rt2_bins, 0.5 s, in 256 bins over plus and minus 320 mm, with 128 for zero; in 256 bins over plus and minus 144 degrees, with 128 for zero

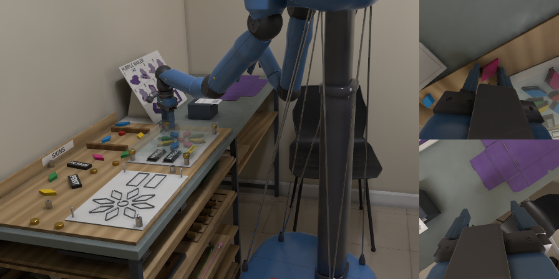R 442 -469 971, 41 -28 -87, -29 -94 17, 94. L 616 -13 850, 0 0 -100, -84 54 0, 42. Base. Camera -469 1747 1533, 42 -84 -35, -90 -43 -5

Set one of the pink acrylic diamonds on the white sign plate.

0 128 128 128 128 128 128 0 128 128 127 128 128 128 196 128 128 128
